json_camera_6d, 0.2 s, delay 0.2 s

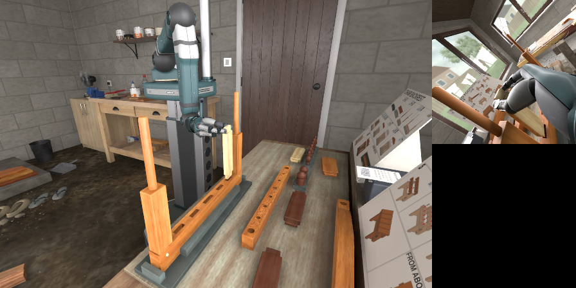R 29 -46 641, 89 12 -44, -46 34 -82, 15, tips 16 27 124, 16 68 125, 6 46 63. Base. Camera 1199, -2 -94 -34
{"arm": {"position": [0.029, -0.046, 0.641], "rotation": [-0.055, -0.933, -0.357, -0.457, 0.341, -0.821], "gripper": 0.015, "thumb": [0.016, 0.027, 0.124], "index": [0.016, 0.068, 0.125], "middle": [0.006, 0.046, 0.063]}, "base": [0.000, 0.000, 0.000]}

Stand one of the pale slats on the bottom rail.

{"arm": {"position": [0.029, -0.038, 0.645], "rotation": [-0.050, -0.933, -0.356, -0.457, 0.338, -0.823], "gripper": 0.000, "thumb": [0.019, 0.050, 0.117], "index": [0.019, 0.045, 0.118], "middle": [0.006, 0.046, 0.063]}, "base": [0.000, 0.000, 0.000]}
